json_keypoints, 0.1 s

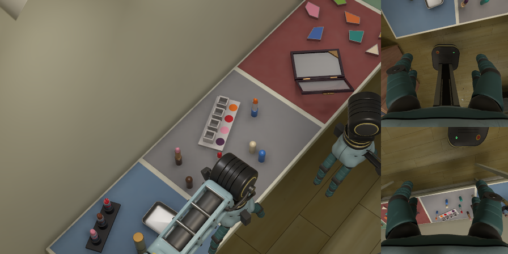R 351 -256 1064, 0 0 -100, 0 100 0, 112, tips 19 -66 131, 19 66 131, -19 66 131, -19 -66 131. L 406 22 1058, 0 0 -100, 0 -100 0, 112, tips 19 66 131, 19 -66 131, -19 -66 131, -19 66 131. Base. Camera 11 373 2288, 44 -30 -85, -60 -80 -4
{"right": {"points": [350.7, -256.1, 1183.6, 351.1, -322.2, 1063.8, 351.0, -190.5, 1063.5], "thumb": [18.6, -65.8, 131.2], "index": [18.6, 65.7, 131.2], "middle": [-18.6, 65.7, 131.2], "ring": [-18.6, -65.7, 131.2]}, "left": {"points": [405.9, 22.0, 1177.7, 406.3, -44.0, 1057.8, 406.3, 87.7, 1057.6], "thumb": [18.6, 66.1, 131.0], "index": [18.6, -66.1, 131.0], "middle": [-18.6, -66.1, 131.0], "ring": [-18.6, 66.1, 131.0]}, "base": [0.0, 0.0, 0.000]}

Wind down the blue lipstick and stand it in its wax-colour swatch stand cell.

{"right": {"points": [354.9, -258.9, 1181.6, 354.8, -324.6, 1061.5, 354.7, -192.9, 1061.7]}, "left": {"points": [410.0, 19.2, 1176.2, 410.0, -46.4, 1056.1, 410.0, 85.3, 1056.3]}, "base": [30.6, -29.2, 0.035]}
